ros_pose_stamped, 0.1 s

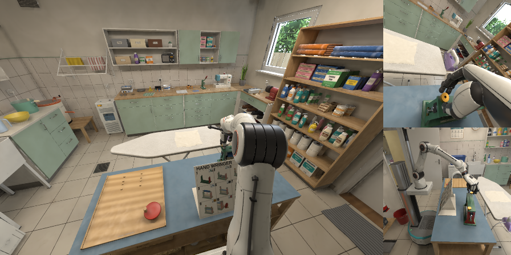R 703 -255 204, 0 0 -100, 82 -57 0, 22, tips 12 46 176, 43 84 177, 16 94 177, -14 59 88, -31 58 79. Base. Camera 30 136 816, 83 -18 -53, -21 -98 0
pose: {position: {x: 0.7029, y: -0.2545, z: 0.2042}, orientation: {x: -0.887, y: -0.461, z: 0.000, w: 0.000}}
gripper: {position: 0.0224}
thumb: {thumb_x: 0.0124, thumb_y: 0.0455, thumb_z: 0.1763}
index: {index_x: 0.0429, index_y: 0.0844, index_z: 0.1773}
middle: {middle_x: 0.0163, middle_y: 0.0941, middle_z: 0.1767}
ring: {ring_x: -0.0143, ring_y: 0.0590, ring_z: 0.0881}
little: {little_x: -0.0311, little_y: 0.0581, little_z: 0.0793}
base: {forward: 0.0000, left: 0.0000, turn_left: 0.000}

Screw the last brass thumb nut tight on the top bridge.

pose: {position: {x: 0.7029, y: -0.2546, z: 0.2042}, orientation: {x: -0.887, y: -0.461, z: 0.000, w: 0.000}}
gripper: {position: 0.0043}
thumb: {thumb_x: 0.0164, thumb_y: 0.0555, thumb_z: 0.1749}
index: {index_x: 0.0378, index_y: 0.0789, index_z: 0.1764}
middle: {middle_x: 0.0157, middle_y: 0.0867, middle_z: 0.1758}
ring: {ring_x: -0.0144, ring_y: 0.0589, ring_z: 0.0875}
little: {little_x: -0.0307, little_y: 0.0582, little_z: 0.0793}
base: {forward: 0.0001, left: 0.0001, turn_left: 0.000}
